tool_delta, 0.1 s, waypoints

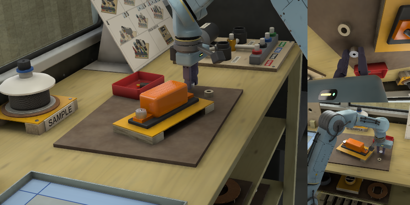R 62 428 1163, -1 100 1, -53 0 -85, 23. Camera 1331, -2 38 93, 100 6 0

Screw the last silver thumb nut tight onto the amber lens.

R506511488501500468494
